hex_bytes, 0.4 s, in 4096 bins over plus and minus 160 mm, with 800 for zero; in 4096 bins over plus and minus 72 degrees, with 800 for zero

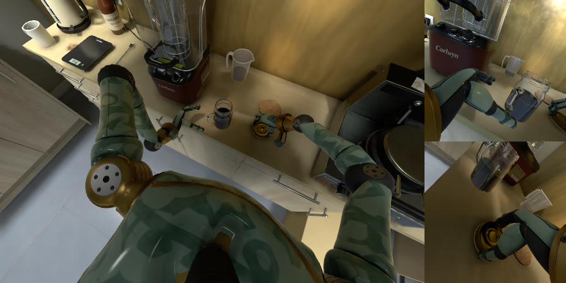R 208 597 308, 0 100 0, -57 0 82, 62, tips 13 3 105, 19 77 106, 3 77 105. L -49 537 327, 89 41 19, 18 5 -98, 81, tips 13 10 103, 18 -89 104, 3 -89 105. Camera 610, 0 92 39, 100 0 0

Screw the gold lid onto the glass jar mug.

8008008008008008006BB8008008008008008008008008007A582483284B8C679C000800800800800800800800800800
